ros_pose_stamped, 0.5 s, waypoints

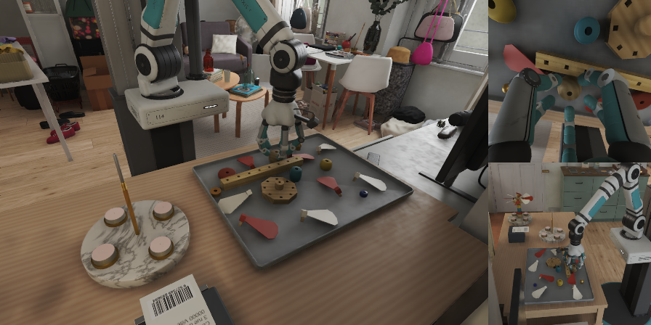R 483 183 53, 0 0 -100, -70 -71 0, 49, tips 0 -32 146, 32 -10 146, 19 26 147, -20 27 147, -31 -10 147. Base. Camera 959 -258 431, -68 47 -56, 55 83 3
pose: {position: {x: 0.4833, y: 0.1832, z: 0.0527}, orientation: {x: 0.926, y: -0.378, z: -0.002, w: 0.002}}
gripper: {position: 0.0489}
thumb: {thumb_x: 0.0000, thumb_y: -0.0323, thumb_z: 0.1464}
index: {index_x: 0.0317, index_y: -0.0104, index_z: 0.1464}
middle: {middle_x: 0.0187, middle_y: 0.0258, middle_z: 0.1469}
ring: {ring_x: -0.0197, ring_y: 0.0268, ring_z: 0.1470}
little: {little_x: -0.0313, little_y: -0.0102, little_z: 0.1466}
base: {forward: 0.0000, left: 0.0000, turn_left: 0.000}

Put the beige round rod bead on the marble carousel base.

pose: {position: {x: 0.4667, y: 0.1824, z: 0.0438}, orientation: {x: 0.926, y: -0.378, z: -0.001, w: 0.001}}
gripper: {position: 0.0302}
thumb: {thumb_x: 0.0000, thumb_y: -0.0257, thumb_z: 0.1449}
index: {index_x: 0.0241, index_y: -0.0077, index_z: 0.1444}
middle: {middle_x: 0.0127, middle_y: 0.0176, middle_z: 0.1439}
ring: {ring_x: -0.0140, ring_y: 0.0192, ring_z: 0.1443}
little: {little_x: -0.0228, little_y: -0.0076, little_z: 0.1446}
